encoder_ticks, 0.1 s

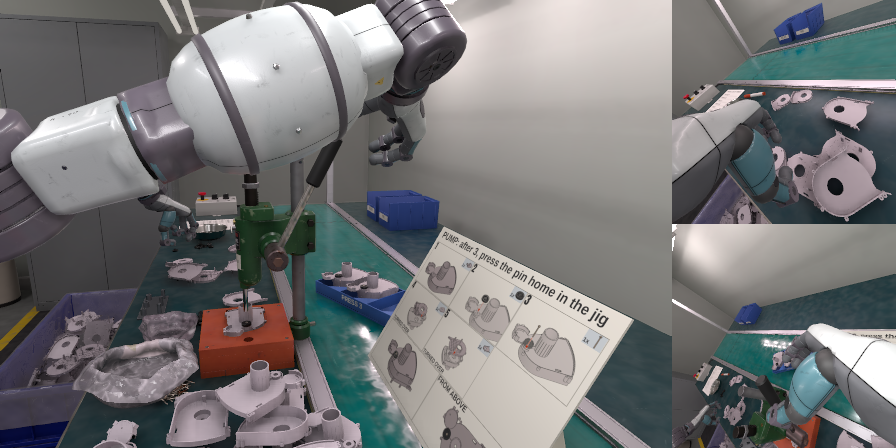R joints 135 30 -67 34 125 -91 27, 945 -225 1202, -44 79 -42, 88 31 -35, 84, tips 21 6 153, 30 110 154, 6 110 154. L joints 164 90 -131 128 52 -83 94, 609 501 849, 7 -7 -100, -64 -77 1, 28, tips 24 -24 133, 25 -92 135, 8 -54 93. Torso joints 283. Base. Camera 724 -904 1231, 26 94 -23, 96 -27 1
3583,2393,1281,2435,3476,1016,2356,84,21,6,153,30,110,154,6,110,154,3916,3067,555,3508,2639,1107,3115,28,24,-24,133,25,-92,135,8,-54,93,283,0,0,2048

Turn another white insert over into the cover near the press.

3581,2390,1281,2426,3476,1014,2350,84,21,6,153,30,110,154,6,110,154,3822,3170,637,3498,2608,1207,2956,29,24,-24,133,24,-93,136,8,-54,93,285,0,0,2048
